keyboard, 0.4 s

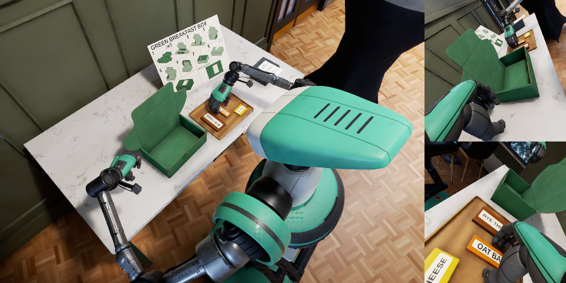R 79 1057 868, 0 100 -2, -68 -2 -73, 53, tips 15 12 124, 21 81 126, 4 81 125, -12 81 121, -28 84 109. L -264 923 440, 4 99 17, -23 17 -96, 30, tips 15 -25 124, 21 -70 125, 4 -69 125, -13 -70 121, -28 -72 109. Base. Camera 1864, 3 85 53, 100 -3 0

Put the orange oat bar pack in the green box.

R> a1 f13 L> x1
